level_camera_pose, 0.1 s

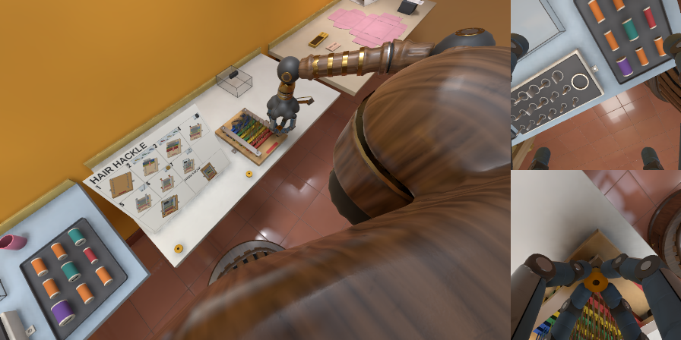R 113 687 604, 0 100 0, -65 0 -76, 23, tips 0 -21 178, 21 0 178, 0 22 178, -21 0 178. L -726 431 -99, 0 100 0, 44 0 90, 195, tips 0 110 179, 110 0 179, 0 -110 179, -110 0 179. Base. Camera 767, 0 88 48, 100 0 0
R528672401500600500435500424023t500500500i500500500m500500500r500500500 L318608225500600500544500590195t500500500i500500500m500500500r500500500 B500500500

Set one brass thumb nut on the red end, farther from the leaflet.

R528673401501600500435500424008t500515492i479500488m500479488r520500489
